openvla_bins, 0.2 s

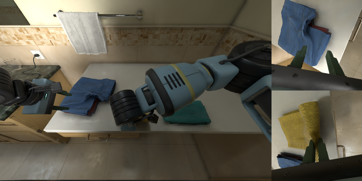R -24 122 418, 0 38 93, 0 93 -38, 9. L -300 47 391, 8 27 96, 0 96 -27, 49. Base. Head 0 46. Camera 1259, 0 -70 -72

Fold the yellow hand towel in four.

128 144 130 132 127 127 10 128 128 128 128 128 128 114 128 128 128 128 128
